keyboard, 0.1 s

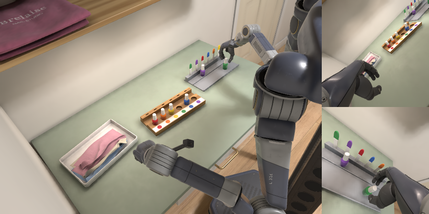R 306 818 1189, -1 100 0, -61 0 79, 33, tips 15 23 124, 23 71 126, 6 71 125, -10 40 66, -21 39 60. L -91 737 475, -4 100 7, 47 9 -88, 21, tips 15 -28 124, 23 -65 125, 6 -65 125, -10 -40 66, -21 -39 59. Base. Camera 895, -6 70 71, 100 8 0

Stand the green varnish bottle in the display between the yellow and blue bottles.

-
